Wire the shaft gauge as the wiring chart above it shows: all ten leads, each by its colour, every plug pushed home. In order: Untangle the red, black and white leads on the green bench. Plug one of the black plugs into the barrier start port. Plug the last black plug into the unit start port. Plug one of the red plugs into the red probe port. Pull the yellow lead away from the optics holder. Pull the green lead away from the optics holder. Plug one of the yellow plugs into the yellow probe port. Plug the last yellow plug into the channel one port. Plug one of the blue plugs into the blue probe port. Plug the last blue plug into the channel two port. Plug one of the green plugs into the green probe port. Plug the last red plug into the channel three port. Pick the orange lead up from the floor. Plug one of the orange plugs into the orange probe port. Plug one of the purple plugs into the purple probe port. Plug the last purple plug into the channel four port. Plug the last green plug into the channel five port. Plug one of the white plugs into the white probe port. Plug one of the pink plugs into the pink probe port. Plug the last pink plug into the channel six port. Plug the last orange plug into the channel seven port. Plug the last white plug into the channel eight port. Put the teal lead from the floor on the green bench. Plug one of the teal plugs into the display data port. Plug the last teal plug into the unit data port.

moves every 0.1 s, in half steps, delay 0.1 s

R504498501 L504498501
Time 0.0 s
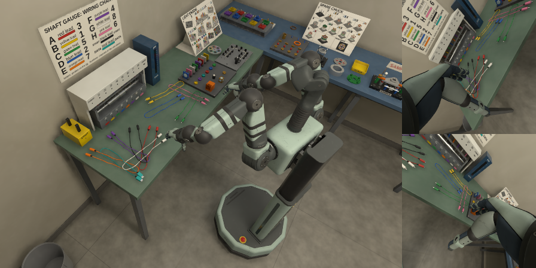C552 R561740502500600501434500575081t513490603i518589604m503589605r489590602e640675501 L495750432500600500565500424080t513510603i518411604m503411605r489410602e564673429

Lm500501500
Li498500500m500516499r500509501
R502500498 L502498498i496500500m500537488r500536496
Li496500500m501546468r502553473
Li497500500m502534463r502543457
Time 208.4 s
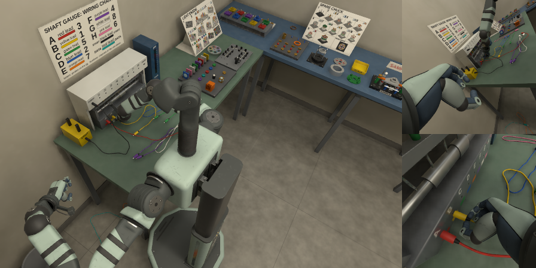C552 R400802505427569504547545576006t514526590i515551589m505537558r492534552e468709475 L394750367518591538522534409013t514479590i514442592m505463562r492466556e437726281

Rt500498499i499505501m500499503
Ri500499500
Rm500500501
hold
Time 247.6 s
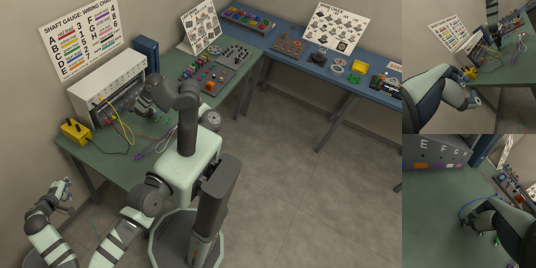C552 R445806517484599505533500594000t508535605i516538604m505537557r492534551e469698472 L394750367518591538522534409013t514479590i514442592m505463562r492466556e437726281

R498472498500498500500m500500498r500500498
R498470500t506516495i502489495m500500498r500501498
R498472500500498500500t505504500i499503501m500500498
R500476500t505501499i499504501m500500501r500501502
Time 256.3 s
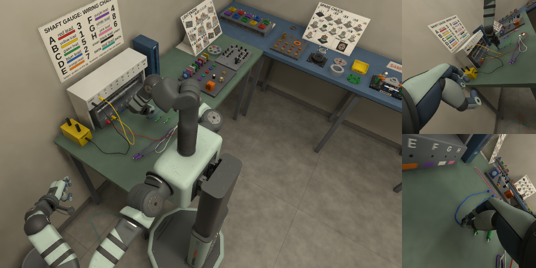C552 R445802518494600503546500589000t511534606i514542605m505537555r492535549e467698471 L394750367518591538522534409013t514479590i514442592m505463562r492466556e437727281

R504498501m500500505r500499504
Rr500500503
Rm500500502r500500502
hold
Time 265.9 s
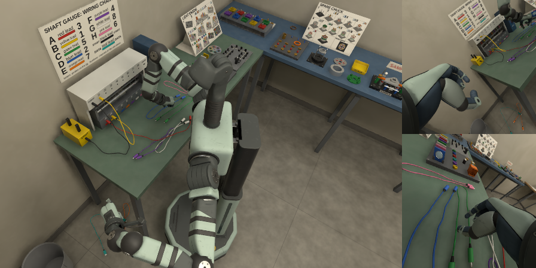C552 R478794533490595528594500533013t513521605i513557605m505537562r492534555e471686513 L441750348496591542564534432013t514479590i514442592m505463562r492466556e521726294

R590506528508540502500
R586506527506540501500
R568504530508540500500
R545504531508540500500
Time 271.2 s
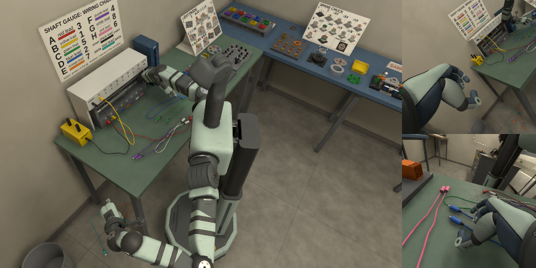C552 R481801568541586530559500419027t513513591i513567592m505537562r492534555e470725522 L441750348496591542564534432013t514479590i514442592m505463562r492466556e521726294

Rt500503500i500495500
Ri501495500
hold
Rt500501500i500498500
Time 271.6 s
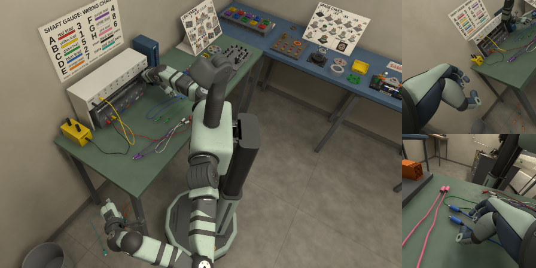C552 R481801568541586530559500419018t514517591i514560591m505537562r492534555e470725522 L441750348496591542564534432013t514479590i514442592m505463562r492466556e521726294

Rt501503500
Rt500502499i500497499m500500499r500500499
Ri500500501m500500501r500500501
Ri500499500m500500501r500500501
Rt501501500i500501500
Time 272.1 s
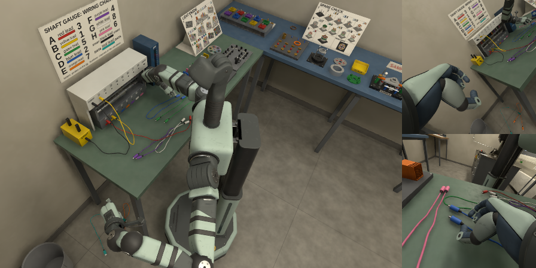C552 R481801568541586530559500419014t514520590i514557591m505537563r492534556e470725522 L441750348496591542564534432013t514479590i514442592m505463562r492466556e521726294

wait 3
R508504500
R518514500500502500500
R526524501
R526528501500504500500
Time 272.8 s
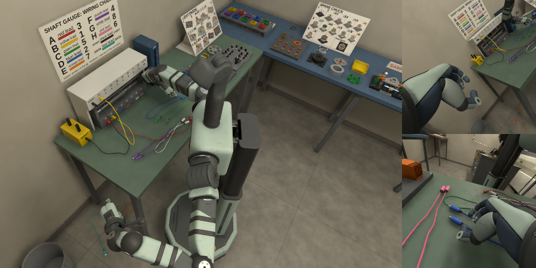C552 R483803568542586530559500419013t515521590i514558591m505537563r492534556e472726524 L441750348496591542564534432013t514479590i514442592m505463562r492466556e521726294

R520528502
R514526501
R508522502
R504518501
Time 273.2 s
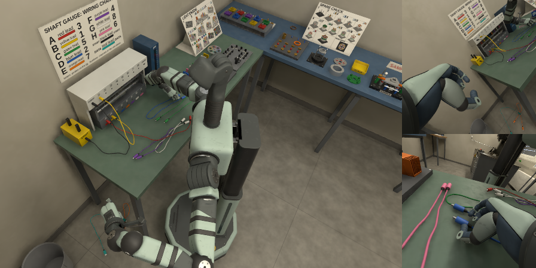C552 R486809568542586529557500418013t515521590i514558591m505537563r492534556e474730525 L441750348496591542564534432013t514479590i514442592m505463562r492466556e521726294

R504512501
hold
Rt499500500
hold
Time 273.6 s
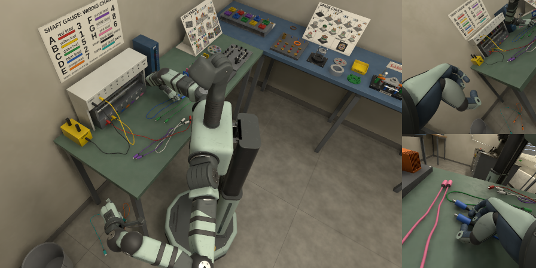C552 R486811568542586529557500418013t515521590i514557591m505537563r492534556e474732525 L441750348496591542564534432013t514479590i514442592m505463562r492466556e521726294

Rt499500501
Rt500503501i500497501
R502500500t500505500i500496500
Ri500495500
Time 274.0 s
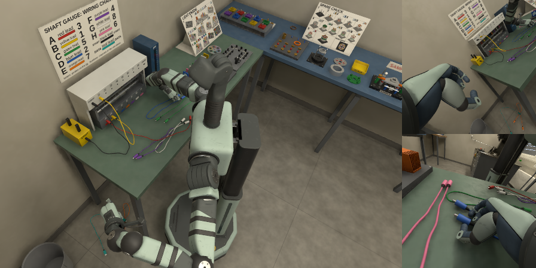C552 R486811568542586529557500418013t515521591i514557591m505537563r492534556e474732525 L441750348496591542564534432013t514479590i514442592m505463562r492466556e521726294

R502500500i501495500
Rt500502500i501495500
Ri501495500
Rt500502500i500495500
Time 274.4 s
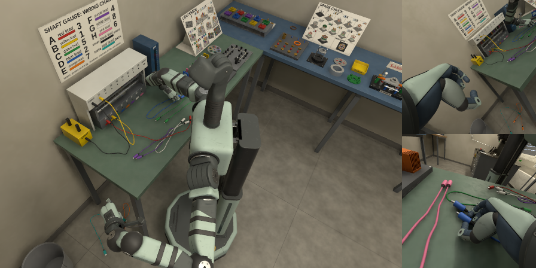C552 R486811568542586529557500418005t515526590i515551592m505537563r492534556e474732525 L441750348496591542564534432013t514479590i514442592m505463562r492466556e521726294

Rt500500499i500498499m500500499r500500499
R502494500t500505497i501494496m500500498r500500498
R502482500t501510495i502490494m500500497r500500497
R502468500t501511496i502490495m500500497
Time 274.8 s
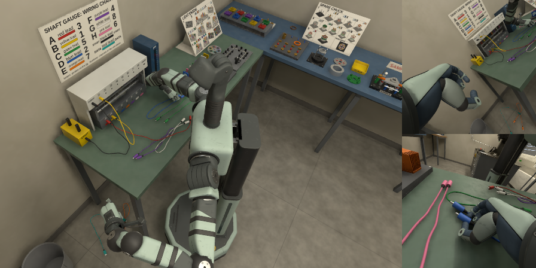C552 R486810568542586529557500418004t515527590i516549591m505537561r492534555e474730525 L441750348496591542564534432013t514479590i514442592m505463562r492466556e521726294

R502458500t501510496m500500497r500500498
R502462498m500500497r500500498
Rr500500498
Rm500500497r500500498
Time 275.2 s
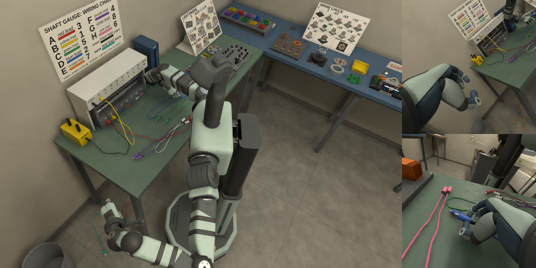C552 R486803568542586529557500418002t514528590i517548591m505537557r492534552e473724525 L441750348496591542564534432013t514479590i514442592m505463562r492466556e521726294

R502500500500500498500
Rm500500498r500500498
Rm500500498r500500498
R500496498502496500500t502513494i501487492
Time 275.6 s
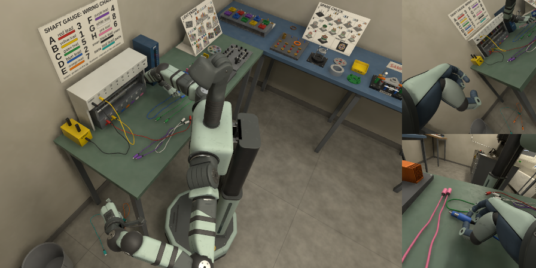C552 R486803568543585530557500418002t514528590i517548591m505537555r492534550e473724525 L441750348496591542564534432013t514479590i514442592m505463562r492466556e521726294

R497492495502488500500t502513493m500501498r500501498
R489488492504476503500t503514493i502486492
R485486491504468503500
R482484488504462503500
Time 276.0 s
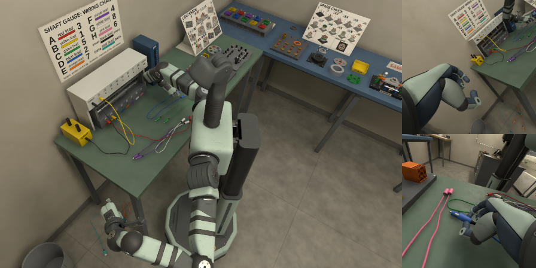C552 R484802568538585536567502425002t514528590i515548591m505538553r492535547e471718524 L441750348496591542564534432013t514479590i514442592m505463562r492466556e521726294

R482482488506460503500t502514493i503486491r500501500
R480482488506460503500
R482482490504460503500
R482484488504460503500
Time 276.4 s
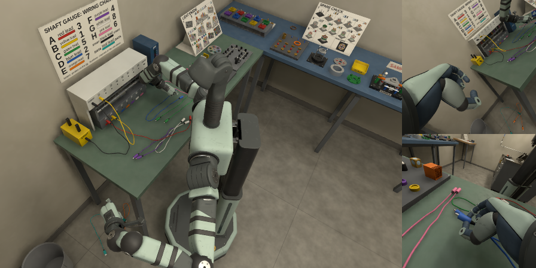C552 R480798566524584548585506447002t514528590i516548591m505538553r492536547e470707522 L441750348496591542564534432013t514479590i514442592m505463562r492466556e521726294

R480484488503460505500
R475484483503460505500
R470486476503460505500
R466490467503460505500e486464467
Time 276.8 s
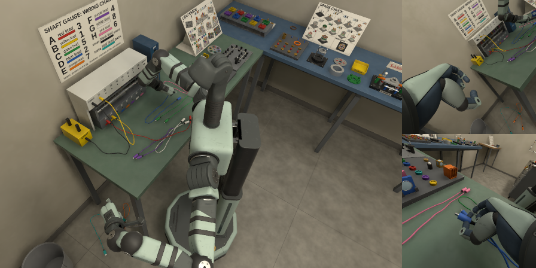C552 R474795563507584555596509474002t514528590i516548591m505538553r492536547e469698519 L441750348496591542564534432013t514479590i514442592m505463562r492466556e521726294

R465492462503460507500
R463492462503460507500
R461492462501460506500
R460492464501460504500
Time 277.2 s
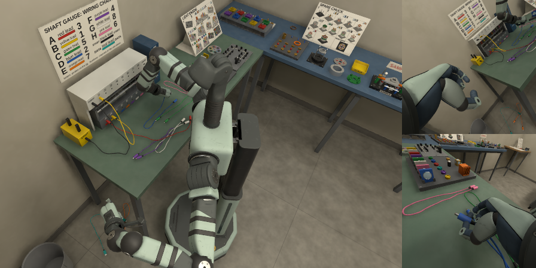C552 R467793556489582556599513499002t514528590i516548591m505538553r492536547e468693514 L441750348496591542564534432013t514479590i514442592m505463562r492466556e521726294

R460492464499460506500
R460492464499460506500
R460490464499460506500
R459494461501460506500
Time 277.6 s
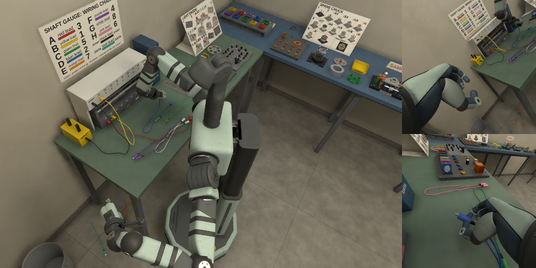C552 R457791547469581549593517531002t514528590i516548591m505538553r492536547e465688506 L441750348496591542564534432013t514479590i514442592m505463562r492466556e521726294

R457498459499460506500
R450506452499462506500
R444516442497462506500
R438528433497464506500
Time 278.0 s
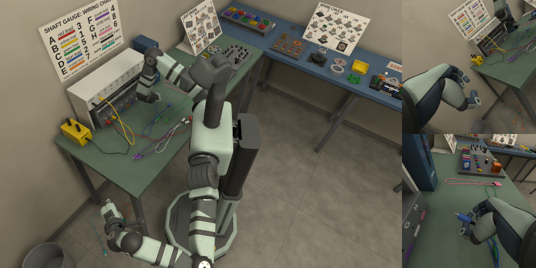C552 R446792537453580538580521556002t514528590i516548591m505538553r492536547e462687499 L441750348496591542564534432013t514479590i514442592m505463562r492466556e521726294

R435534426497464506500
R433536428497466506500
R435534438497468504500
R436528461497476504500
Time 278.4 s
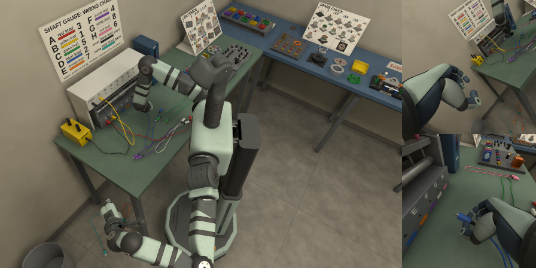C552 R432798521443579523563525574002t514528590i516548591m505538553r492536547e457694489 L441750348496591542564534432013t514479590i514442592m505463562r492466556e521726294

R441522490499484504500
R451516513
R464510519
R478504516
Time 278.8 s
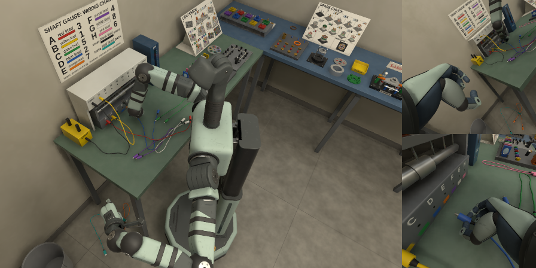C552 R421803518440578517555526579002t514528590i516548591m505538553r492536547e456698487 L441750348496591542564534432013t514479590i514442592m505463562r492466556e521727294

R492500509
Rt501514493
hold
hold
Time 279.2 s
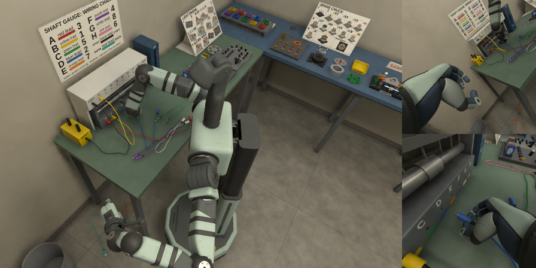C552 R418803520440578517555526579002t514528590i516548591m505538553r492536547e455699488 L441750348496591542564534432013t514479590i514442592m505463562r492466556e521727294

hold
R502500502
R501502504
hold
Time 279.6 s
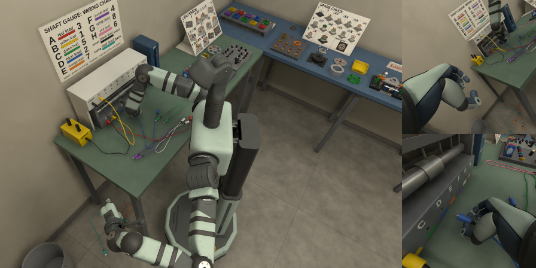C552 R418803520439578517555526579002t513528590i516548591m505538553r492536547e455699488 L441750348496591542564534432013t514479590i514442592m505463562r492466556e521727294

R502500502
hold
hold
R483498513500502498500
R464498526
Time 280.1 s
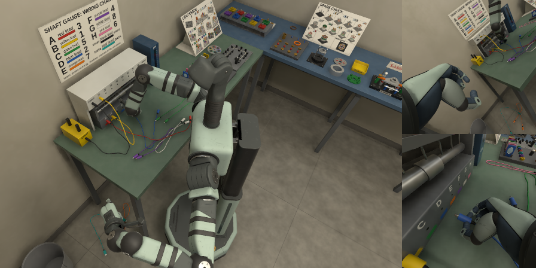C552 R417803521440578517555526579002t513528590i516548591m505538553r492536547e455699488 L441750348496591542564534432013t514479590i514442592m505463562r492466556e521727294

R469500524
R483500515500502500500
R490498508
R493498507
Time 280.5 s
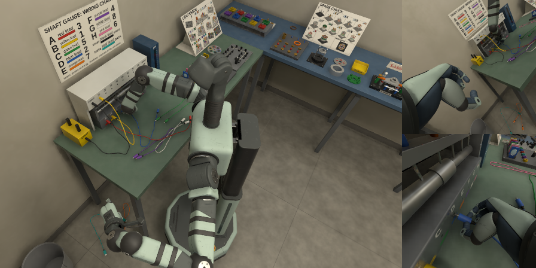C552 R411803524440578518557525578002t513528590i516548591m505538553r492536547e455702489 L441750348496591542564534432013t514479590i514442592m505463562r492466556e521727294

hold
hold
hold
R499498504t503515493i503484490
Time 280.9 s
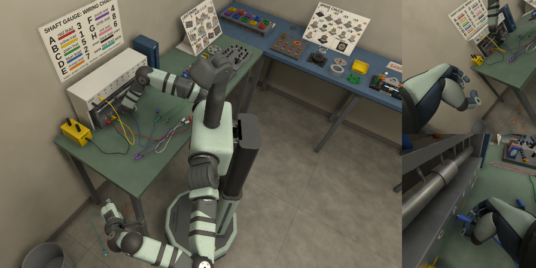C552 R411803525441578518557525578002t512528590i516548591m505538553r492536547e455702489 L441750348496591542564534432013t514479590i514442592m505463562r492466556e521726294

R499496504t503516492i503484489
R499494504
R497494504t504516492
R493494505
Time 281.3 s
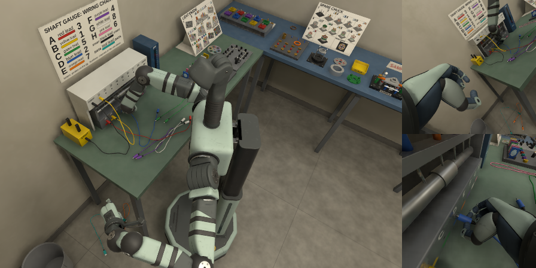C552 R411803525441578518557525578002t512528590i516548591m505538553r492536547e455702489 L441750348496591542564534432013t514479590i514442592m505463562r492466556e521726294

R489494506
R486494508
R482494507
R480496508
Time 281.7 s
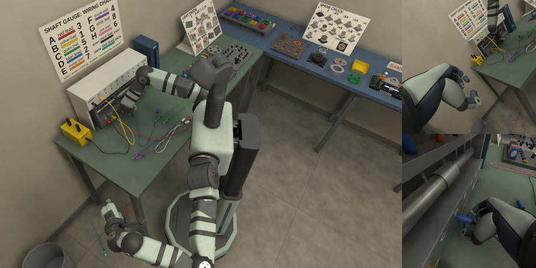C552 R410802526441579518558525578002t511529589i516548591m505538553r492536547e455702489 L442750348496591542564534432013t514479590i514442592m505463562r492466556e521726294

R480496508
hold
hold
hold
hold
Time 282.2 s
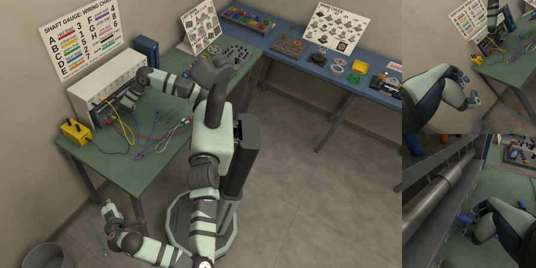C552 R409802526441579518558525578002t511529589i516549591m505538553r492536547e455703489 L442750348496591542564534432013t514479590i514442592m505463562r492466556e521726294

R489498504
R491498504
R495498505
R495500503
R495500503
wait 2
Rt505514493i503485491m500500501
Rt504506497i501494496m500499504r500499503
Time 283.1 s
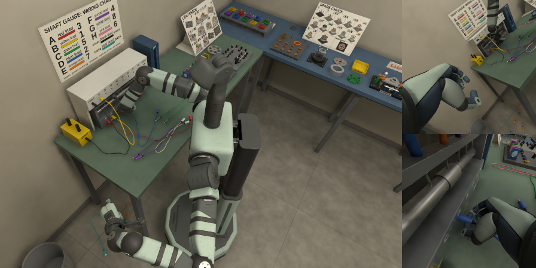C552 R409802526441578518557525578002t511529589i516548591m505538553r492536547e455703489 L441750348496591542564534432013t514479590i514442592m505463562r492466556e521726294

Rt503496501i499505499m500498507r500499504
Rt503492503i499509501m500500505r500499505
R497500504t502492503i499509501m500500503r500499505
Rt501495501m500500503r500499506
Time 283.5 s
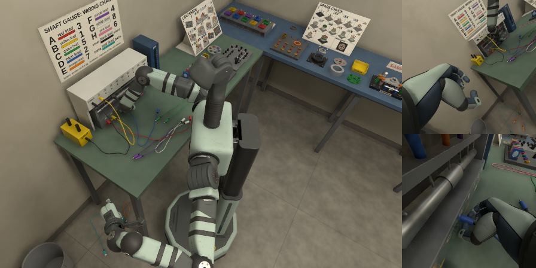C552 R408802526440578518557525578010t514523591i515555591m505537558r492534552e455703489 L441750348496591542564534432013t514479590i514442592m505463562r492466556e521726294

Rt500499499i500502500m500500503r500500505
Rm500500504r499500504
Ri500499500m500501504
Rm500501504
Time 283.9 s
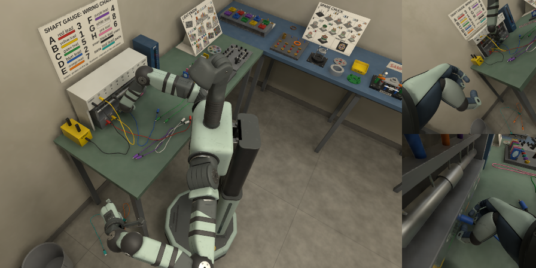C552 R408802526440578518557525578014t514521591i514558592m505536561r491533557e455702489 L441750348496591542564534432013t514479590i514442592m505463562r492466556e521727294

Rr500501500
hold
Rr500501499
R504498503r500500498
R508492500
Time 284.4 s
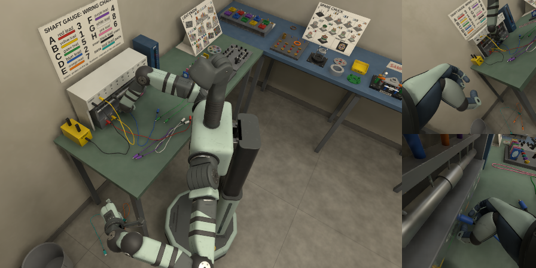C552 R408802526440578518557525578013t514521591i514558592m505537563r491534557e455702489 L441750348496591542564534432013t514479590i514442592m505463562r492466556e521726294

R519482496
R531474488m500500499
R545472480m500500498
R553474478502504498500
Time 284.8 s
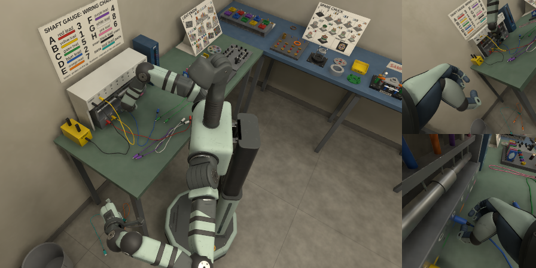C552 R414798524440578518557525578014t514521591i514558592m505537564r491534556e456696489 L441750348496591542564534432013t514479590i514442592m505463562r492466556e521727294

R554476486503512496500
R544476503503520493500
R531478518504524491500
R522482525504524491500
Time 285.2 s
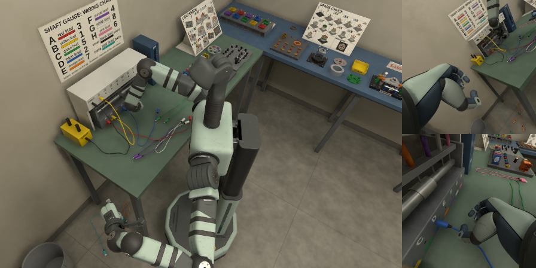C552 R423793523446580527567521572014t514521591i514558592m505537563r491534556e458691489 L441750348496591542564534432013t514479590i514442592m505463562r492466556e521726294

R514488521503518494500
hold
hold
hold
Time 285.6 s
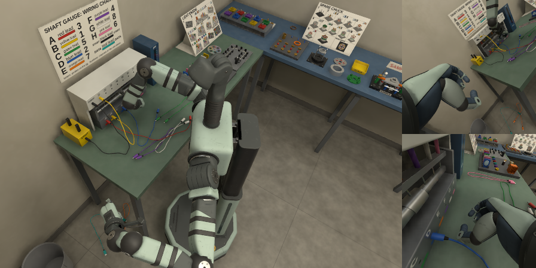C552 R425791526451581532573518566014t514521591i514558592m505537563r491534556e458691489 L441750348496591542564534432013t514479590i514442592m505463562r492466556e521727294

B500501499
B502506494
B506517484
B511529472
B515540461
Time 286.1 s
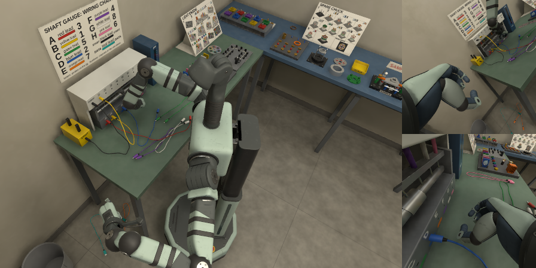C552 R427792526452581533575518564014t514521591i514558592m505537563r491534556e458692486 L438750348497591542562534429013t514479590i514442592m505463562r492466556e514726289

B518548453
B520555447
B522558444
B523558443
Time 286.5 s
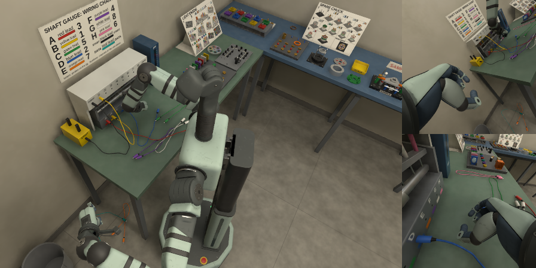C552 R432791521456581539582518555014t514521591i514558592m505537563r491534556e459692479 L422750343503591542554534423013t514479590i514442592m505463562r492466556e493726278

B522555445
B519550450
B516543457
B512533467
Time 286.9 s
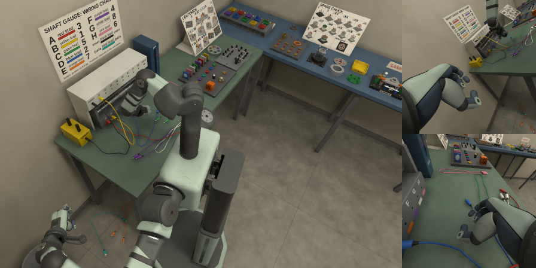C552 R439791514463581546589518541014t514521591i514558592m505537563r491534556e459692469 L401751340509591541541534415013t514479590i514442592m505463562r492466556e461726265

B508521479
hold
hold
hold
